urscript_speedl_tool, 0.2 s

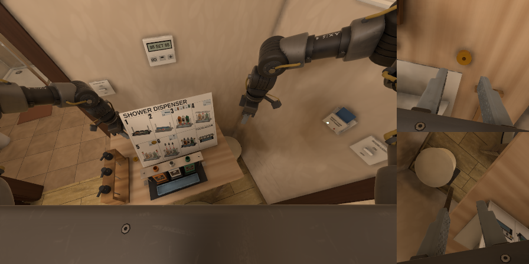R 215 487 405, 0 100 0, -35 0 -94, 36. L -384 619 406, 15 99 4, -32 1 95, 40. Base. Head 0 56. Camera 1498, 0 83 56, 100 0 0

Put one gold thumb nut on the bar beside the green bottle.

speedl(in_tool([0.000, 0.000, 0.000, 0.00, 0.00, 0.00]), a=5) # right
rq_move(172) # right
speedl(in_tool([0.016, -0.003, 0.099, 0.00, 0.00, 0.00]), a=5) # left
rq_move(162) # left
set_base([0.000, 0.000, 0.00])
set_head([0.00, 0.00])
